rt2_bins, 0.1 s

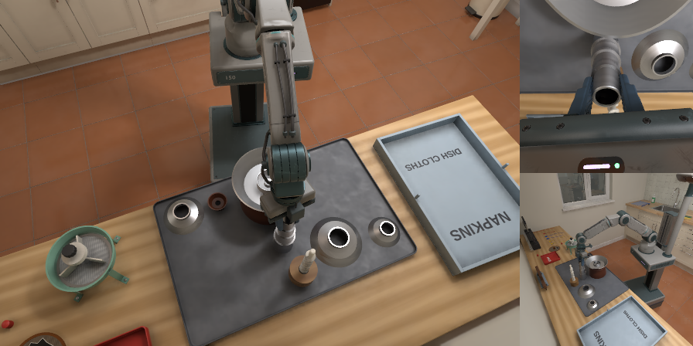R 741 46 183, 14 5 -99, -37 93 0, 33. Camera 1014 -48 929, -48 5 -88, 9 100 0

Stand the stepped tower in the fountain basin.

0 128 128 136 128 128 128 207
